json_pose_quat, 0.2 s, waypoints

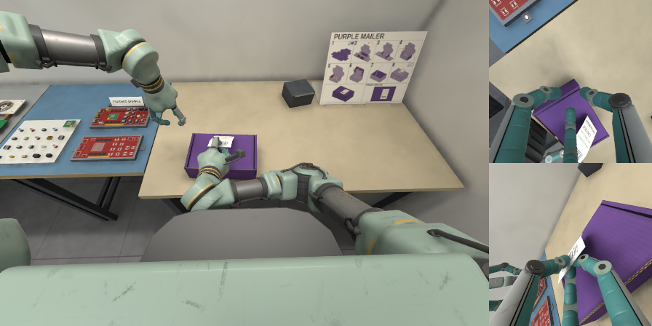R 468 73 151, 92 -6 -39, -39 2 -92, 0, tips 0 -8 146, 6 3 146, -5 3 146. L 564 226 183, 19 -1 -98, 98 -7 19, 34, tips 0 25 147, 21 -13 146, -22 -12 147. Base. Head -2 57. Camera 96 0 631, 53 -2 -84, -3 -100 0
{"right": {"position": [0.468, 0.073, 0.151], "rotation": [0.378, -0.571, 0.607, -0.403], "gripper": 0.000, "thumb": [0.000, -0.008, 0.146], "index": [0.006, 0.003, 0.146], "middle": [-0.005, 0.003, 0.146]}, "left": {"position": [0.564, 0.226, 0.183], "rotation": [0.069, 0.727, 0.680, 0.066], "gripper": 0.034, "thumb": [0.000, 0.025, 0.147], "index": [0.021, -0.013, 0.146], "middle": [-0.022, -0.012, 0.147]}, "base": [0.000, 0.000, 0.000], "head": [-0.028, 1.002]}

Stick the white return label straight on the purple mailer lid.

{"right": {"position": [0.468, 0.074, 0.148], "thumb": [0.000, 0.004, 0.139], "index": [-0.009, -0.005, 0.136], "middle": [0.010, -0.005, 0.135]}, "left": {"position": [0.562, 0.208, 0.176], "thumb": [0.000, 0.025, 0.146], "index": [0.022, -0.013, 0.146], "middle": [-0.022, -0.013, 0.146]}}
